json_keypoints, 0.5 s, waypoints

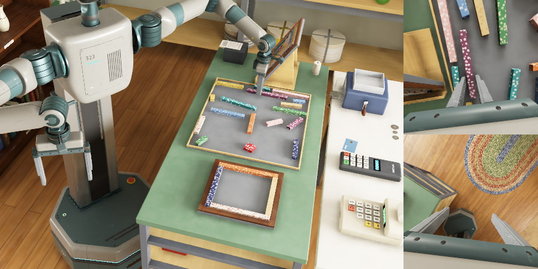R 491 -360 271, -1 0 -100, -47 -88 0, 128. L 275 746 27, 0 0 -100, 56 -83 0, 29. Base. Camera 1532 -737 1341, -57 51 -64, 64 77 4
{"right": {"points": [492.2, -359.5, 391.2, 525.9, -294.3, 270.9, 456.9, -425.2, 271.6]}, "left": {"points": [275.4, 746.1, 147.3, 289.2, 725.4, 27.3, 261.7, 766.5, 27.3]}, "base": [0.0, 0.0, 0.000]}

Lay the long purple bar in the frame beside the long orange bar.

{"right": {"points": [492.1, -359.7, 391.2, 525.9, -294.4, 270.9, 456.8, -425.3, 271.5]}, "left": {"points": [274.8, 745.8, 144.9, 280.6, 737.2, 24.9, 269.2, 754.2, 24.9]}, "base": [-0.2, 0.1, 0.000]}
